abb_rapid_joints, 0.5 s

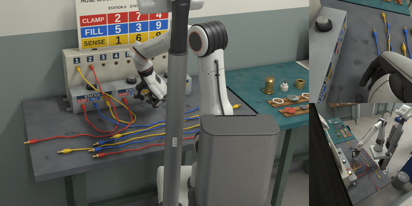R joints -33 7 113 -42 67 123, 540 222 53, 27 39 -88, 4 -92 -39, 9, tips 24 45 154, 25 88 157, 9 62 105, -14 57 93, -31 55 84. Torso joints 451. Base. Camera -1028 272 926, 87 -5 -49, -5 -100 2
MoveAbsJ [-32.6,7.2,113.5,-41.7,67.1,122.9], vmax, fine, tool0;
g_MoveTo 8.9;
Set_thumb [24.0,44.7,154.5];
Set_index [25.0,88.2,156.7];
Set_middle [8.9,61.6,105.1];
Set_ring [-13.8,57.3,93.3];
Set_little [-30.6,55.5,84.5];
Set_torso [450.7];
Set_base [0.0,0.0,0.0];

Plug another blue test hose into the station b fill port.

MoveAbsJ [-29.4,4.7,118.4,-49.2,78.0,136.6], vmax, fine, tool0;
g_MoveTo 9.7;
Set_thumb [23.4,45.1,154.5];
Set_index [25.0,89.2,156.7];
Set_middle [8.7,62.2,105.1];
Set_ring [-13.8,57.4,92.7];
Set_little [-30.4,55.4,84.0];
Set_base [-0.1,0.0,0.0];
